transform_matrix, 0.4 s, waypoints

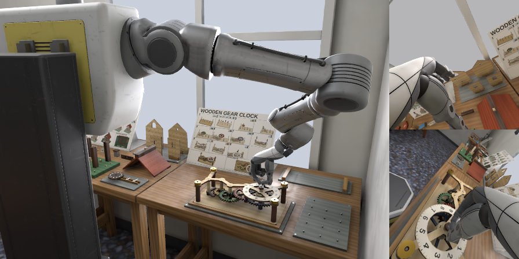R 425 -421 109, 0 0 -100, 25 97 0, 0, tips 19 45 122, 20 57 124, 7 47 80, -11 44 71. L 649 201 370, 0 0 -100, -100 0 0, 104, tips 9 10 133, 25 -112 135, 6 -113 135, -11 -113 131. Base. Camera -565 -525 607, 90 32 -29, 33 -94 -2
right matrix: -0.968 0.253 -0.004 0.425 0.253 0.968 0.001 -0.421 0.004 0.000 -1.000 0.109; gripper: 0.000; thumb: 0.019 0.045 0.122; index: 0.020 0.057 0.124; middle: 0.007 0.047 0.080; ring: -0.011 0.044 0.071
left matrix: 0.001 -1.000 -0.002 0.649 -1.000 -0.001 0.002 0.201 -0.002 0.002 -1.000 0.370; gripper: 0.104; thumb: 0.009 0.010 0.133; index: 0.025 -0.112 0.135; middle: 0.006 -0.113 0.135; ring: -0.011 -0.113 0.131
base: 0.000 0.000 0.000

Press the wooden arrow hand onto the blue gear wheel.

right matrix: -0.968 0.253 -0.004 0.426 0.253 0.968 -0.003 -0.422 0.004 -0.004 -1.000 0.098; thumb: 0.019 0.046 0.122; index: 0.020 0.054 0.122; middle: 0.007 0.047 0.074; ring: -0.011 0.044 0.066
left matrix: 0.001 -1.000 -0.001 0.649 -1.000 -0.001 0.001 0.201 -0.001 0.001 -1.000 0.370
base: 0.000 0.000 -0.001
